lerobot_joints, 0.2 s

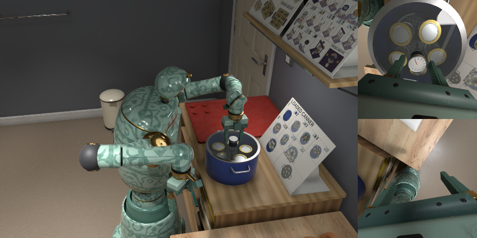R joints 66 137 -37 141 -86 102 -168, 229 -419 195, 0 0 -100, -48 -88 0, 110. L joints 114 12 -80 100 146 -123 -122, 436 -7 179, 0 -1 -100, 97 26 0, 58. Torso joints 229. Base. Camera 319 -1267 1100, -9 83 -54, 99 10 -1
{"right_j1.pos": 65.7, "right_j2.pos": 136.7, "right_j3.pos": -37.1, "right_j4.pos": 140.6, "right_j5.pos": -86.3, "right_j6.pos": 101.6, "right_j7.pos": -168.1, "right_grip.pos": 100, "left_j1.pos": 114.3, "left_j2.pos": 11.9, "left_j3.pos": -80.4, "left_j4.pos": 99.6, "left_j5.pos": 145.6, "left_j6.pos": -123.2, "left_j7.pos": -122.4, "left_grip.pos": 53, "t1.pos": 228.8, "forward.pos": 0.0, "left.pos": 0.0, "turn_left.pos": 0.0}

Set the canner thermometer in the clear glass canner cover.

{"right_j1.pos": 65.7, "right_j2.pos": 136.7, "right_j3.pos": -37.2, "right_j4.pos": 140.7, "right_j5.pos": -86.4, "right_j6.pos": 101.6, "right_j7.pos": -168.1, "right_grip.pos": 100, "left_j1.pos": 117.7, "left_j2.pos": 11.6, "left_j3.pos": -80.0, "left_j4.pos": 97.5, "left_j5.pos": 149.6, "left_j6.pos": -124.6, "left_j7.pos": -122.6, "left_grip.pos": 53, "t1.pos": 228.9, "forward.pos": 0.1, "left.pos": -0.1, "turn_left.pos": 0.0}
